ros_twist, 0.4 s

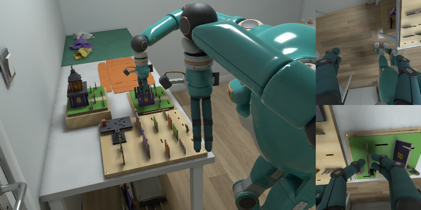R 503 -301 66, -1 -3 -100, 24 -97 3, 13, tips 0 -16 145, 12 15 147, -12 14 147. L 329 308 272, 0 0 -100, 0 -100 0, 126, tips 0 75 145, 12 -74 147, -12 -74 147. Base. Camera 392 857 631, 4 -88 -48, -100 -1 -7

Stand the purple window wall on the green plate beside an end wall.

right_twist: {linear: {x: -0.002, y: 0.056, z: 0.089}, angular: {x: 0.00, y: 0.00, z: -0.26}}
right_gripper: {position: 0.013}
right_thumb: {thumb_x: 0.000, thumb_y: 0.000, thumb_z: 0.000}
right_index: {index_x: 0.000, index_y: 0.000, index_z: 0.000}
right_middle: {middle_x: 0.000, middle_y: 0.000, middle_z: 0.000}
left_twist: {linear: {x: 0.000, y: 0.000, z: 0.000}, angular: {x: 0.00, y: 0.00, z: 0.00}}
left_gripper: {position: 0.126}
left_thumb: {thumb_x: 0.000, thumb_y: 0.000, thumb_z: 0.000}
left_index: {index_x: 0.000, index_y: 0.000, index_z: 0.000}
left_middle: {middle_x: 0.000, middle_y: 0.000, middle_z: 0.000}
cmd_vel: {linear: {x: 0.000, y: 0.000}, angular: {z: 0.000}}
